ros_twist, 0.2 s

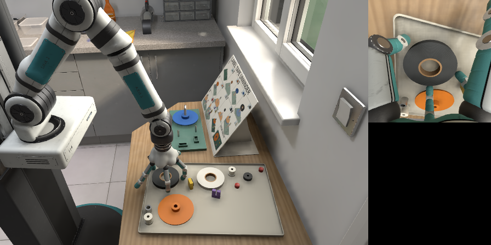R 457 20 20, -1 0 -100, 78 -63 0, 115, tips 0 -65 146, 113 -37 129, 39 53 146, -39 53 146, -108 -35 133. Base. Camera 590 -693 820, -6 79 -60, 100 6 -2

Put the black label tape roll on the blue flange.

twist: {linear: {x: 0.000, y: 0.000, z: 0.000}, angular: {x: 0.00, y: 0.00, z: 0.00}}
gripper: {position: 0.106}
thumb: {thumb_x: 0.000, thumb_y: 0.028, thumb_z: 0.000}
index: {index_x: 0.000, index_y: 0.000, index_z: 0.000}
middle: {middle_x: -0.019, middle_y: -0.021, middle_z: 0.000}
ring: {ring_x: 0.016, ring_y: -0.021, ring_z: 0.000}
little: {little_x: 0.000, little_y: 0.000, little_z: 0.000}
cmd_vel: {linear: {x: 0.000, y: 0.000}, angular: {z: 0.00}}
